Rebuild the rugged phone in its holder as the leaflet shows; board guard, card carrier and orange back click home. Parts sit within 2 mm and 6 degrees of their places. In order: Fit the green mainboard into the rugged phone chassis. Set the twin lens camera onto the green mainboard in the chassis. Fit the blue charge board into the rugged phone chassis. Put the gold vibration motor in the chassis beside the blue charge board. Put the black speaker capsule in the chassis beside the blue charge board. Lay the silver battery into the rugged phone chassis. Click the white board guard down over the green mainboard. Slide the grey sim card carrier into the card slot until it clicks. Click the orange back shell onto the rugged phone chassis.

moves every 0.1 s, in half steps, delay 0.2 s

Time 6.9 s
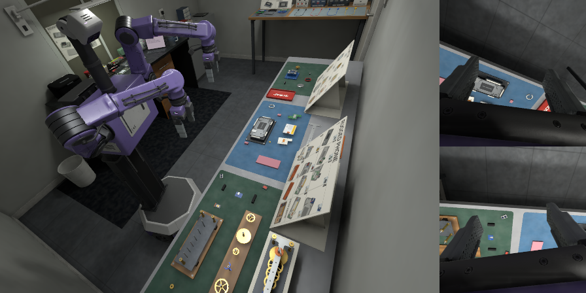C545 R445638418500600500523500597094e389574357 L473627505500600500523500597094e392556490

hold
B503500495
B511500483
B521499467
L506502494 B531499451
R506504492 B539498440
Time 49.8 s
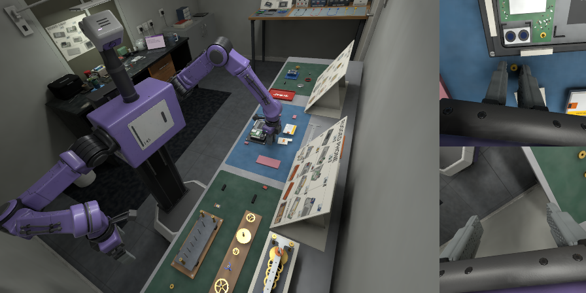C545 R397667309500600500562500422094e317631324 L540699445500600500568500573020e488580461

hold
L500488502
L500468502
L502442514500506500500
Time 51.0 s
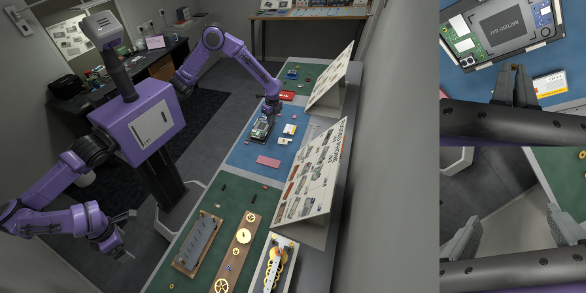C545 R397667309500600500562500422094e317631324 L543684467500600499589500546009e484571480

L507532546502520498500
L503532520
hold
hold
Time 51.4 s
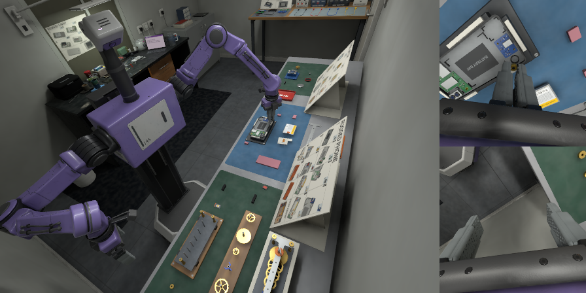C545 R397667309500600500562500422094e317631324 L545688479500600500596500529009e486573491

L500502500500500500500
hold
hold
hold
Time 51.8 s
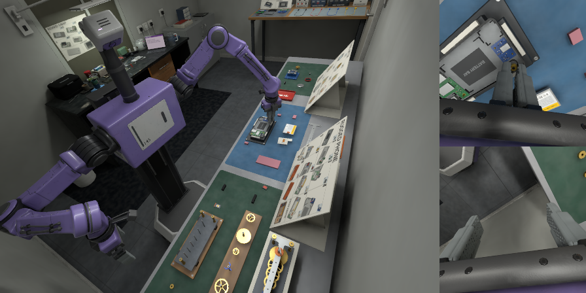C545 R397667309500600500562500422094e317631324 L545690480500600500596500528009e487575491

hold
L498502500
L498506498
L498510500
L500512500
L500512500
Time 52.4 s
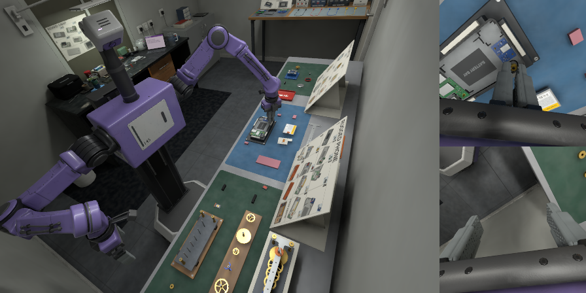C545 R397667309500600500562500422094e317631324 L545690480500600500596500528009e487575491

L500512500
L500512500
hold
L500500500
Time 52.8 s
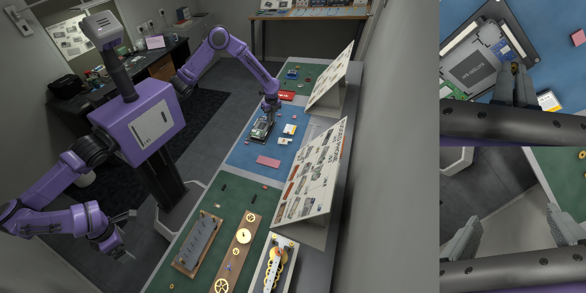C545 R397667309500600500562500422094e317631324 L545691480500600500596500528009e488576491

hold
hold
hold
hold
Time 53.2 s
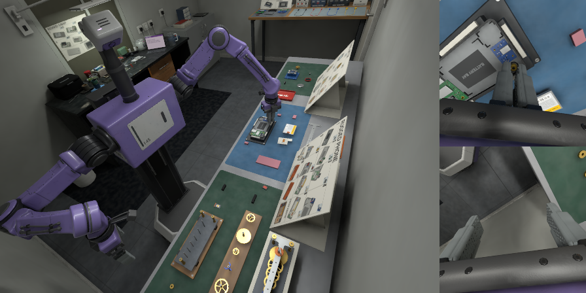C545 R397667309500600500562500422094e317631324 L545691480500600500596500528009e488576491

hold
L500502500500500500505
hold
L500500500
L500496500
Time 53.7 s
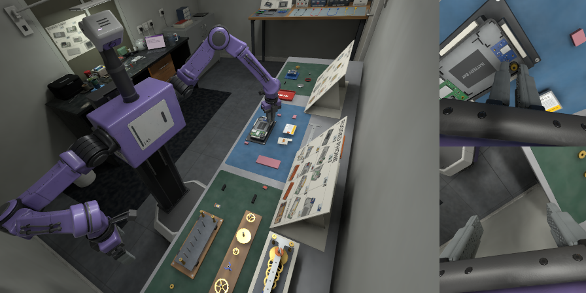C545 R397667309500600500562500422094e317631324 L545691480500600500596500528014e488576491

L500490500500500500508
L500478500
L500468500500500500524
L500460500
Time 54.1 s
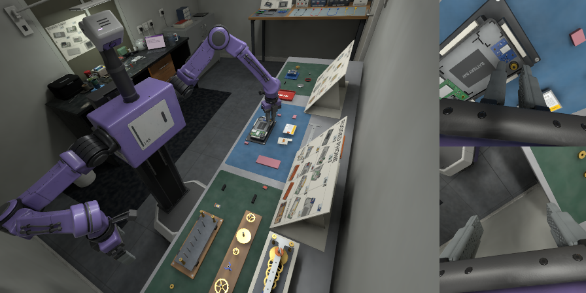C545 R397667309500600500562500422094e317631324 L545691480500600500596500528022e488575491

L500460500
L500470500
hold
hold
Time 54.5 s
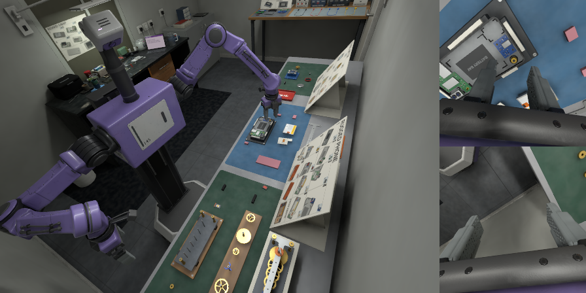C545 R397667309500600500562500422094e317631324 L545684480500600500596500528046e484572491

hold
hold
L495500478500496500500
L487500452500492500500
L478500413500486500500
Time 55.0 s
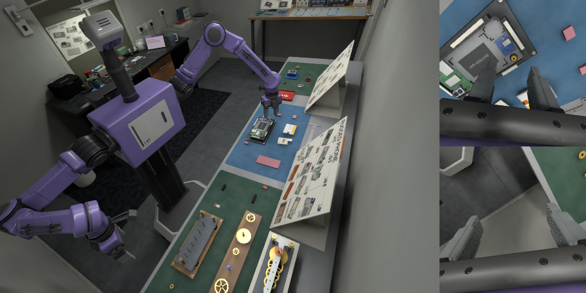C545 R397667309500600500562500422094e317631324 L545684479500600500596500529046e484572491

L471500381500480500500
L464500355500476500500
L460500339500472500500
L456502331500472500500
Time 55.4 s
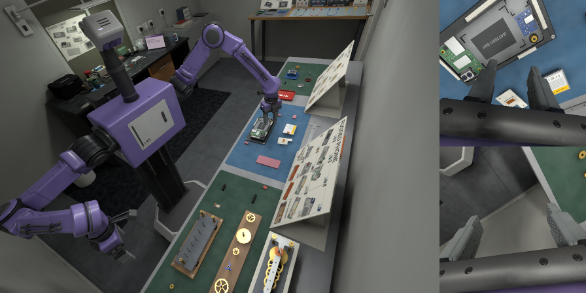C545 R397667309500600500562500422094e317631324 L542684466500600500593500536046e484570484

L454502327498470502500
L454502325498470502500
L454502325498470500500
L454502325498472500500
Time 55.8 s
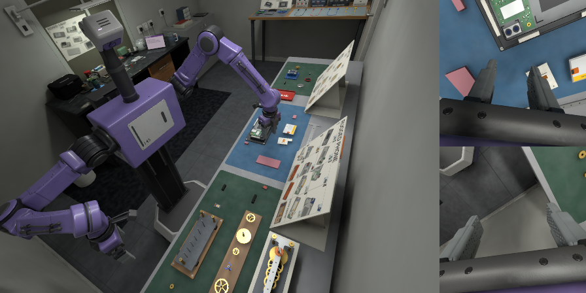C545 R397667309500600500562500422094e317631324 L536684440500600501587499550046e481570467

L454502325498472500500
L456500327498472500500
L456500329498472500500
L460502341498472500500
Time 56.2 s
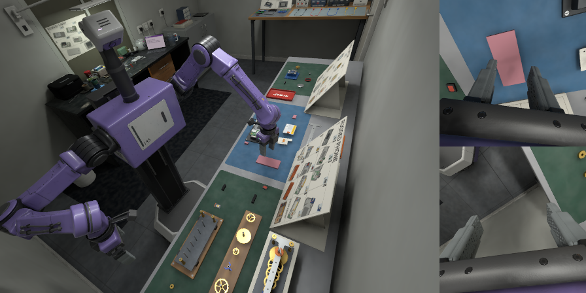C545 R397667309500600500562500422094e317631324 L529684412500600500577499563046e476574450

L462506355498476502500
L469516381500480502500e495556448
L476528409500484500500e503554460
L487536444e515544478
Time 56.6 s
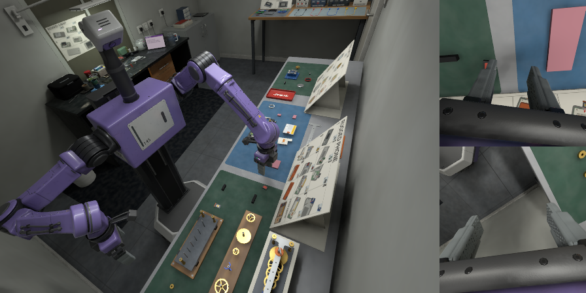C545 R397667309500600500562500422094e317631324 L523684387500600500567500574046e472581436

L493540472e518532492
L498528490498498500500
hold
L502506500
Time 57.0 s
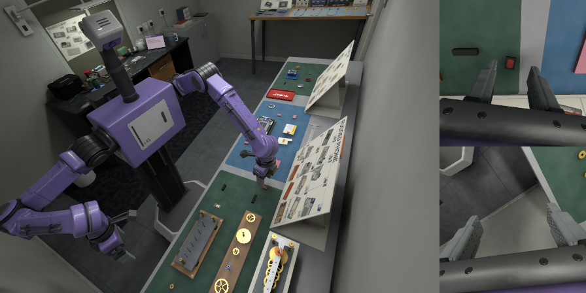C545 R397667309500600500562500422094e317631324 L521690378500600501563499578046e473589431

hold
hold
hold
L502512498500502500488
L504524494500502500481
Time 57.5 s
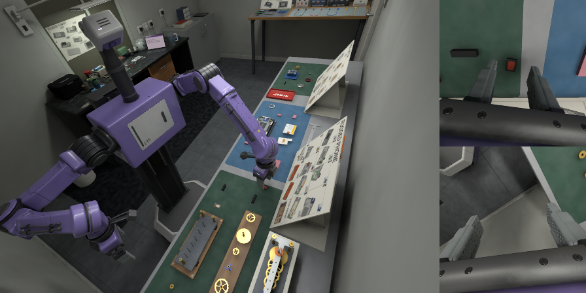C545 R397667309500600500562500422094e317631324 L521691378500600500563500578046e475590431

L504534492
L504536492
L502532496
L502524498
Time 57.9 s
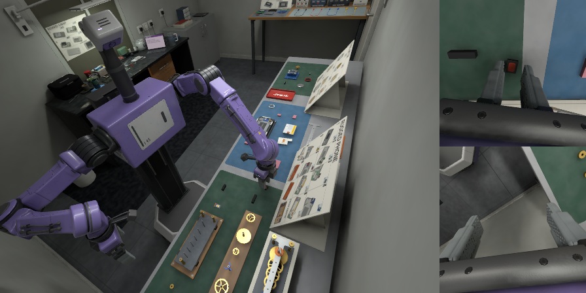C545 R397667309500600500562500422094e317631324 L521694377500600500563500577027e476593430

hold
hold
hold
hold
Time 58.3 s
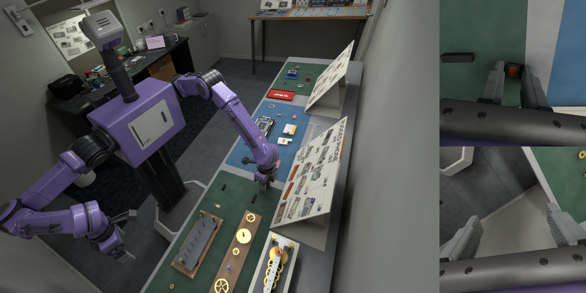C545 R397667309500600500562500422094e317631324 L522698377500600500564500577027e476596429

L500500500500500500487
hold
hold
hold
L500496500
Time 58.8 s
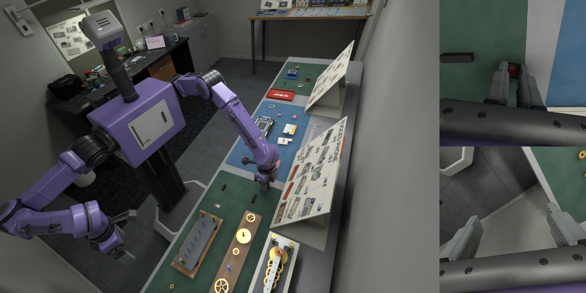C545 R397667309500600500562500422094e317631324 L522699376500600500564500577017e477596429

L500478502500500500496
L500454506500502500500
L503428530500510500500
L506414562500522500500
L511430606500538500500
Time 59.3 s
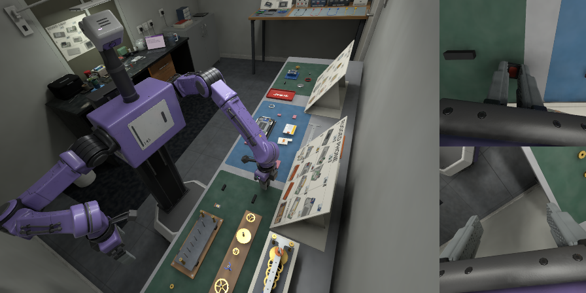C545 R397667309500600500562500422094e317631324 L522695377500600500564500577017e476594430

L514456642500550500500
L518482669502560502500
L519494681502564502500
L517500683502566502500
